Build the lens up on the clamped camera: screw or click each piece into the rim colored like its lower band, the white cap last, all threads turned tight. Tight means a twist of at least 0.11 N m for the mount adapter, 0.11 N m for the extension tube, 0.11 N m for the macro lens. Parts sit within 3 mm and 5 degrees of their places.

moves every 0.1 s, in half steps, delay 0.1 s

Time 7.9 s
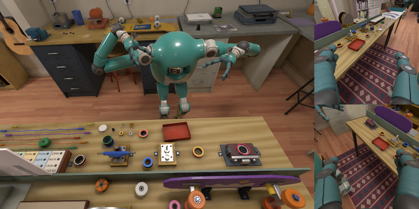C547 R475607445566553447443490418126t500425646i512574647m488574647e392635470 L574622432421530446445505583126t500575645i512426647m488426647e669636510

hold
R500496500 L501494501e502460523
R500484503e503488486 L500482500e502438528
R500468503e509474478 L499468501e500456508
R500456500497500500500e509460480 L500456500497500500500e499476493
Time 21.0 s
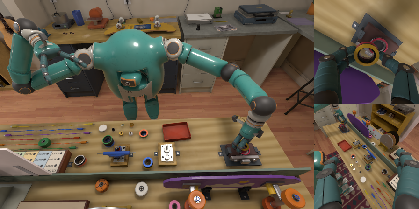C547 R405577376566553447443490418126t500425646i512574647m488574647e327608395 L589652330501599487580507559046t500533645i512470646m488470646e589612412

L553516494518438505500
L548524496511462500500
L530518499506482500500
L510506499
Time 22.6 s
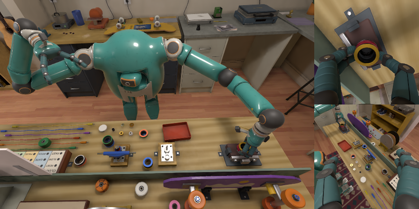C547 R405577376566553447443490418126t500425646i512574647m488574647e327608395 L596662333501600500549500587046t500533645i512470646m488470646e584615406

hold
hold
L500504500500514500500
L500504500500532500500
L500504500501562501500
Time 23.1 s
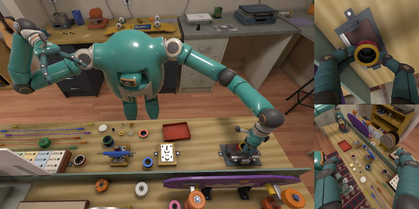C547 R405577376566553447443490418126t500425646i512574647m488574647e327608395 L596662333500600499553500585046t500533645i512470646m488470646e585615406

L500504500503588500500
L500502500501600499500
L500502500500604500500
L501504501501604501500
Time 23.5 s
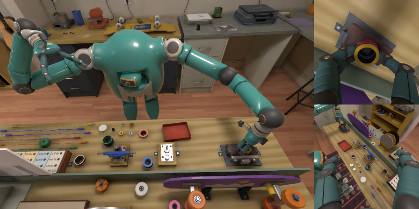C547 R405577376566553447443490418126t500425646i512574647m488574647e327608395 L596662333501600499591500542046t500533645i512470646m488470646e585613406

L501504501501602501500
L501502501500602500500
L501502501500604500500
L501502501501602499500
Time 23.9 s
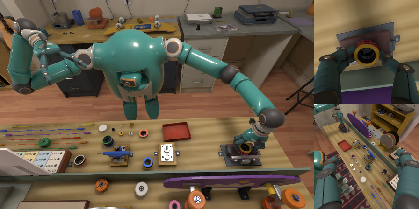C547 R405577376566553447443490418126t500425646i512574647m488574647e327608395 L596662333500600499594500467046t500533645i512470646m488470646e586611407

L501502501501602499500
L501502501500602500500
L503502503501602501500
L503502503501604501500
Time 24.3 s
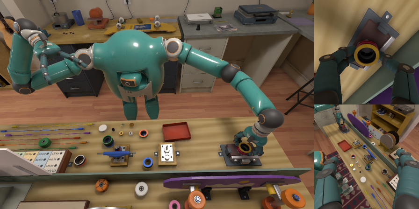C547 R405577376566553447443490418126t500425646i512574647m488574647e327608395 L596662333500600500545500410046t500533645i512470646m488470646e587609407

L504502502500602500500e500502503
L504502502500602500500
L503502500500602500500
L503502500501602501500
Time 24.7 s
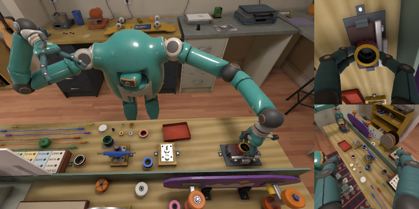C547 R405577376566553447443490418126t500425646i512574647m488574647e327608395 L596662333500600500469500405046t500533645i512470646m488470646e587608407

L503502500501602501500
L503502500500602500500
L503502500500602500500
L504502499500602500500
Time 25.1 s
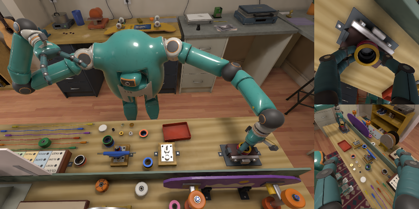C547 R405577376566553447443490418126t500425646i512574647m488574647e327608395 L596662333500600500412500453046t500533645i512470646m488470646e587607407

L504502499501602501500
L503502500501602501500
L503502500500596500500
L503502500499560501500
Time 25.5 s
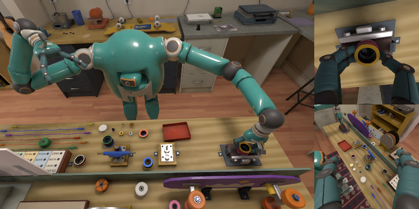C547 R405577376566553447443490418126t500425646i512574647m488574647e327608395 L596662333500600500404500528046t500534645i512471646m488471646e587606407

hold
L503502500500502500500
hold
L500500500500500500500
hold
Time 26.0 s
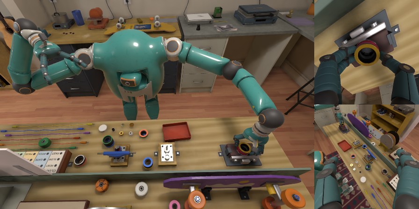C547 R405577376566553447443490418126t500425646i512574647m488574647e327608395 L596662333500600499415501553046t500534645i512471646m488471646e587605407

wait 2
L503502500500498500500t500485497i500510498m500510498
L503502500500496500500t500494499i500504499m500504499
Lt500501500i500499500m500499500
L501500501501494499500t500502500i500498500m500498500
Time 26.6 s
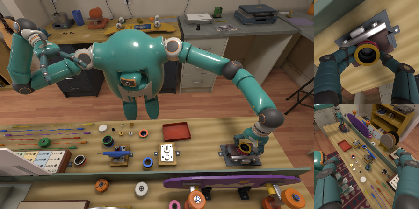C547 R405577376566553447443490418126t500425646i512574647m488574647e327608395 L596662333500600499414501551047t500535645i512470646m488470646e587605407

L500496500501488499500t500502500i500497500m500497500
L500494500500478500500t500503500i500496500m500496500
L500496500499446501500t500505500i500493500m500493500
L500498500500416500500
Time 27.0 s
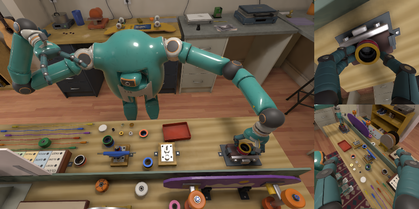C547 R405577376566553447443490418126t500425646i512574647m488574647e327608395 L596661333501600500408501538054t500538645i512467646m488467646e587605407

L499500499500402500500t500501500
L499500499499400499500
L500500500499398499500
L500500500500398500500
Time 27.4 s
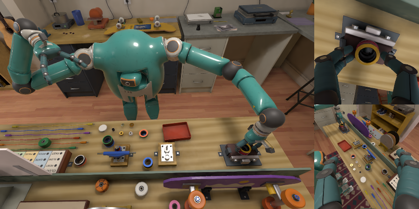C547 R405577376566553447443490418126t500425646i512574647m488574647e327608395 L596661333501600500406501467061t500540646i512462646m488462646e587605407

L500500500500400500500
L500500500499400499500
L500500500499400499500
L500500500500398500500
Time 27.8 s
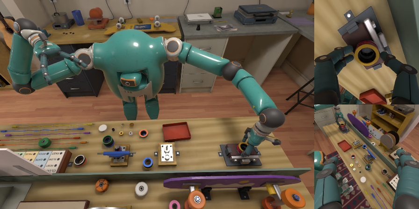C547 R405577376566553447443490418126t500425646i512574647m488574647e327608395 L596661333501600499455500411061t500540646i512462646m488462646e587606407

L499502501500398500500
L500502500501400499500e496512501
L500500500500400500500
L500500500500400500500
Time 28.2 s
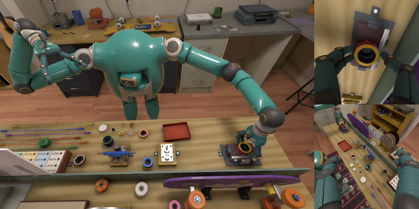C547 R405577376566553447443490418126t500425646i512574647m488574647e327608395 L596661333500600500529500404061t500540646i512462646m488462646e587608407

L500500500500400497500
L500500500500398497500
L500500500500400500500
L500500500500400500500
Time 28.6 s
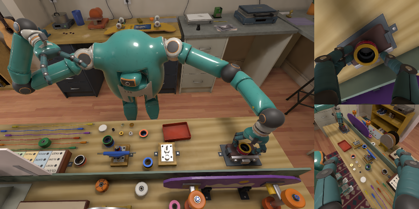C547 R405577376566553447443490418126t500425646i512574647m488574647e327608395 L596661333501600500587499450061t500540646i512462646m488462646e586609407

L500500500499398499500
L500500500499398499500
L499500501500400500500e496514498
L500502500500406500500
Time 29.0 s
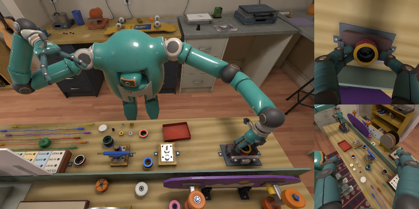C547 R405577376566553447443490418126t500425646i512574647m488574647e327608395 L596661333501600500597500524061t500540646i512462646m488462646e586610407

L500502500500440500500
L500500500
hold
hold
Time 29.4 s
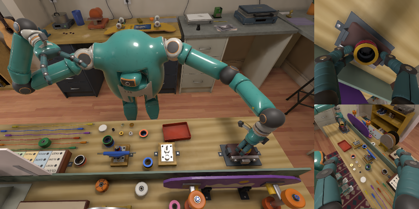C547 R405577376566553447443490418126t500425646i512574647m488574647e327608395 L596661333500600500583500556061t500540646i512462646m488462646e586612407

L500500500500502500500t500496500i500504500m500504500
L500500500500504500500t500495500i500505500m500505500
L500500500500510500500t500495500
L500500500500522500500t500495500i500505500m500504500
L500500500500554500500t500495500i500505500m500505500
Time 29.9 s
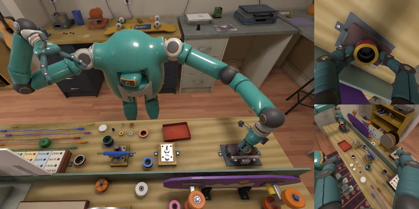C547 R405577376566553447443490418126t500425646i512574647m488574647e327608395 L596661333500600500585500553053t500536646i512466646m488466646e586612406

L500498500500584500500t500495500m500500501
L500498500500598500500t500496499i500502500m500502500
L500500500500602500500t500490498i500507499m500507499
L500500500501602501500t500484496i500512498m500513497
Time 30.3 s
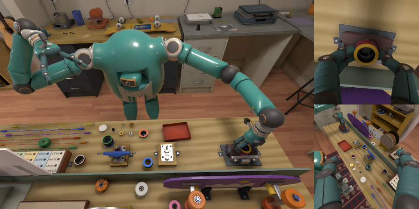C547 R405577376566553447443490418126t500425646i512574647m488574647e327608395 L596661333501600500600499501049t500534646i512467647m488467647e586610407

L500500500501602501500t500484495i500513497m500513497
L500500500501602501500t500482495i500513497m500514497
L500498500500602500500i500513497
L500498500499602501500
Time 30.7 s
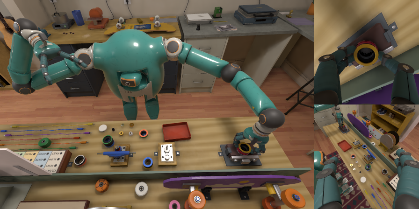C547 R405577376566553447443490418126t500425646i512574647m488574647e327608395 L596662333501600500573500431047t500532645i512469646m488468646e586608407

L500498500500602503500
L500498500501602501500
L500498503500602500500
L500498503500602500500
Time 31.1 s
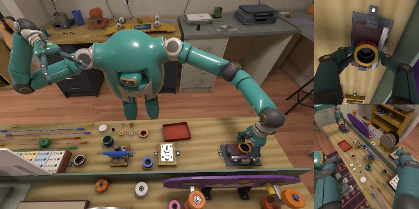C547 R405577375566553447443490418126t500425646i512574647m488574647e327608395 L596662332500600500505500400046t500532645i512469646m488468646e587607407

L501500501500602500500
L501498501501602501500
L503498503501602501500
L503500503500600500500e501502501
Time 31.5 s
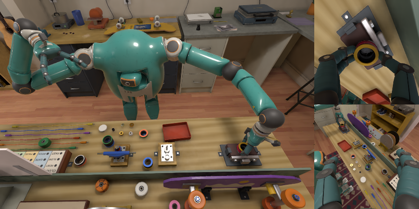C547 R405577375566553447443490418126t500425646i512574647m488574647e327608395 L596662332500600500434500425046t500532645i512469646m488468646e587606407

L503498503500602500500
L503498503500602500500
L504500502500600500500
L504498502501602499500
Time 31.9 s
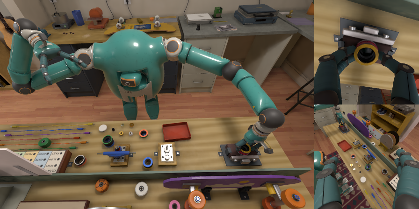C547 R405577375566553447443490418126t500425646i512574647m488574647e327608395 L596662332500600500400500492046t500532645i512469646m488469646e587606407

L504498502501594499500
L504500502500560500500
hold
hold
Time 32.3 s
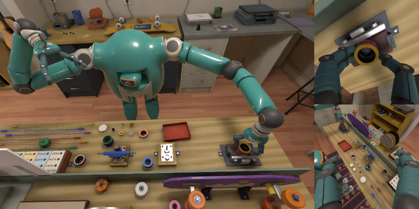C547 R405577375566553447443490418126t500425646i512574647m488574647e327608395 L596662333500600500415500552046t500533645i512469646m488469646e587605407

hold
L500500500500500500500
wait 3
L504500502500498500500t500489498i500507499m500508499
L504498502500496500500t500498500i500501500m500501500
L504498502501494499500t500501500i500499500m500499500
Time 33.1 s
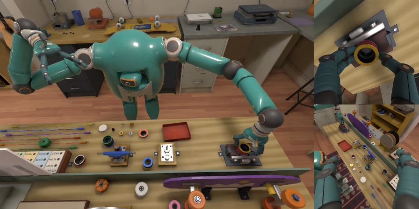C547 R405577376566553447443490418126t500425646i512574647m488574647e327608395 L596662333500600499416500554047t500533645i512469646m488469646e587605407

L504498502501494499500t500502500i500497500m500497500
L503500500500488500500t500502500i500496500m500496500
L501500499500476500500t500504500i500494500m500494500
L500500500500446500500t500504500
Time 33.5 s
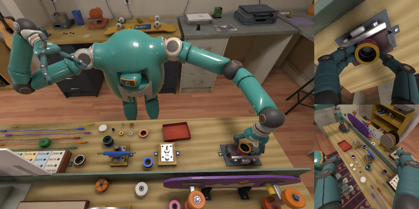C547 R405577376566553447443490418126t500425646i512574647m488574647e327608395 L596662333501600500413500549053t500537646i512467646m488466647e587604407

L500500500499416499500
L500500500499402499500t500501500i500498500
L499500501500398500500
L499500501500398500500
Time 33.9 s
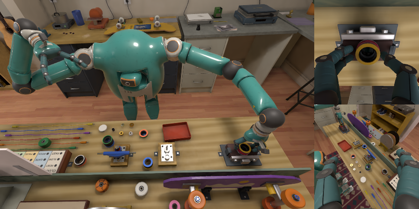C547 R405577376566553447443490418126t500425646i512574647m488574647e327608395 L596662333501600500400501495061t500540646i512462646m488462647e587605407

L499500499499396499500
L499500499499396499500
L500500500500398500500
L500500500500398500500
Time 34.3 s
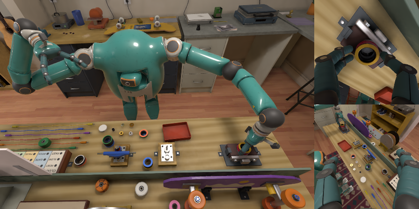C547 R405577376566553447443490418126t500425646i512574647m488574647e327608395 L596662333501600500432500426061t500540646i512462646m488462646e587606407

L500500500499396499500
L500500500499398499500
L500500500500398500500
L500500500500396500500e496512496
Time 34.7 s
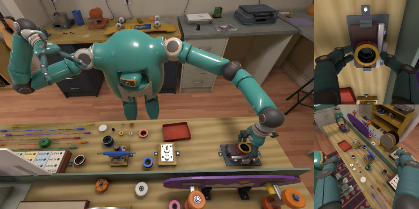C547 R405577376566553447443490418126t500425646i512574647m488574647e327608395 L596662333501600499502499400061t500540646i512462646m488462646e587606407

L500500500501398499500
L500500500500398500500
L500500500499398499500
L500500500499396499500
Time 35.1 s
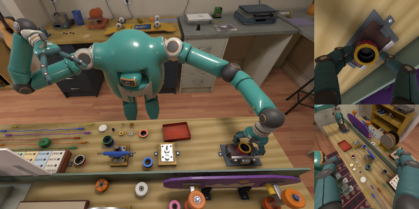C547 R405577376566553447443490418126t500425646i512574647m488574647e327608395 L596662333500600500572500430061t500540646i512462646m488462646e587608407

L500500500500398500500
L500500500500398500500
L500500500501396499500
L500500500500396500500
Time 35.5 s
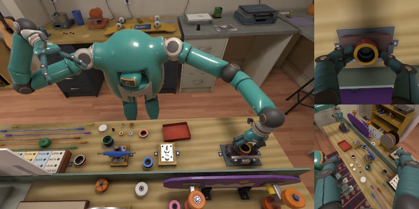C547 R405577376566553447443490418126t500425646i512574647m488574647e327608395 L596661333500600500600500500061t500540646i512462646m488462646e586609407

L500500500499404499500
L500502500500440500500
L500500500500480500500
hold
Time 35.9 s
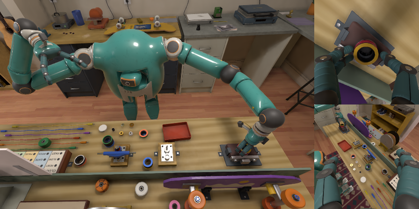C547 R405577376566553447443490418126t500425646i512574647m488574647e327608395 L596662333500600500580500560061t500540646i512462646m488462646e586610407

hold
L500500500500502500500t500496500i500504500m500504500
L500500500500504500500t500495500i500505500m500505500
L500500500500510500500t500495500m500505500
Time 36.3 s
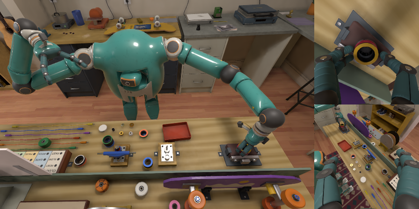C547 R405577376566553447443490418126t500425646i512574647m488574647e327608395 L596662333500600500580500560058t500538646i512463646m488463647e586610407

L500500500500522500500t500495500i500505500m500505500
L500500500500550500500t500495500i500505500m500505500
L500500500500576500500t500495500i500501500m500501500
L500500500501588501500t500496499i500503500m500503500
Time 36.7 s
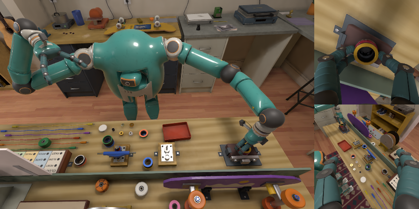C547 R405577376566553447443490418126t500425646i512574647m488574647e327608395 L596662333501600500593500536049t500534646i512467647m488467647e586610407

L500500500501590501500t500490498i500508499m500508499e500500500
L500500500500590500500t500484495i500513497m500513497
L499500501500590500500t500483495i500514497m500513497
L501500501500584500500t500482495i500514497m500514497
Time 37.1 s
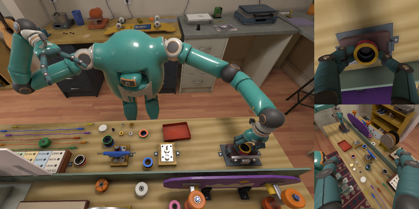C547 R405577375566553447443490418126t500425646i512574647m488574647e327608395 L596662333501600500595499470047t500532645i512468647m488468647e586609407

L501500501501576501500
L501498501501570501500
L501500501500570500500
L501500501500570500500
